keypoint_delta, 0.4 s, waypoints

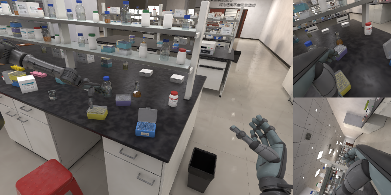R 341 304 410, -43 -37 82, 88 0 47, 108, tips 18 -8 148, 25 118 149, 5 119 149, -15 119 145, -33 118 125. L -277 516 895, 32 94 -8, -37 4 -93, 114, tips 18 27 138, 25 -140 138, 4 -140 139, -15 -140 135, -33 -134 114. Camera 669, 2 47 88, 100 -4 0

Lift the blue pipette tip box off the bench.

R500500500500500500500500500t500500500i500500500m501500500r500500500l500501500 L608483443430522551530491475t500500500i500501501m500500500r500500500l499497497
